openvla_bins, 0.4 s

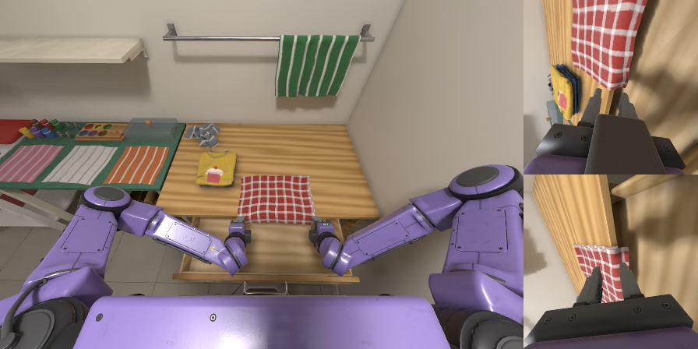R 209 192 706, 0 -18 98, 0 98 18, 33. L -82 193 707, 0 -17 99, 0 99 17, 33. Base. Head 0 54. Camera 1547, 0 -58 -81

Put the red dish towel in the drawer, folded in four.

110 131 130 128 128 128 128 137 104 128 121 125 161 99 128 128 128 128 128
